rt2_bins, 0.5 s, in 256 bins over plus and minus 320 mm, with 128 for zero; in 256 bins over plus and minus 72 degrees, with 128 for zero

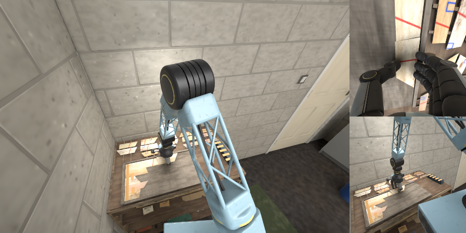R 606 230 56, 18 4 -98, 96 19 18, 35, tips 0 -30 176, 30 27 178, 0 28 178, -30 28 178. Base. Camera 26 199 885, 79 -4 -61, -5 -100 0

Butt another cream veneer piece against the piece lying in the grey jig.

0 128 128 128 128 128 128 187 128 125 129 128 130 128 128 130 128 128 130 128 128 128 128
